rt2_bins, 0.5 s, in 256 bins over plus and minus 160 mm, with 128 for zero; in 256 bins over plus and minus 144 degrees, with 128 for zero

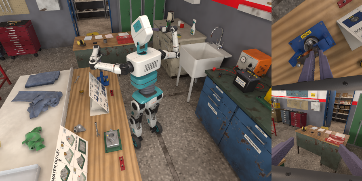R 390 -495 563, 98 8 -19, 7 -100 -6, 128. L 546 264 217, 0 0 -100, -65 76 0, 12. Base. Camera -1095 954 1235, 63 -46 -62, -61 -79 -2

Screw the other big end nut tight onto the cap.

0 128 128 128 128 128 128 0 128 128 128 128 128 79 211 128 128 128
